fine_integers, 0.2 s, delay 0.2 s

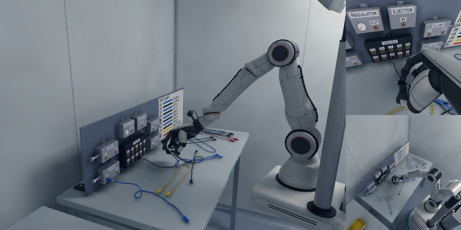R 616 170 942, 7 57 -82, 97 -22 -7, 0, tips 24 52 154, 32 78 156, 9 64 88, -14 62 79, -31 59 72. Base. Camera -178 1092 1471, 62 -74 -26, -77 -64 1
61566,17015,94185,-20889,-16309,-5826,0,2409,5242,15443,3209,7797,15649,923,6405,8845,-1432,6168,7902,-3144,5928,7201,0,0,0

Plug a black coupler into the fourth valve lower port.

66320,17348,93734,-24622,-10662,-6125,0,2754,6942,14542,2910,6289,14689,923,6406,8868,-1447,6190,7871,-3090,5922,7211,-3,4,1
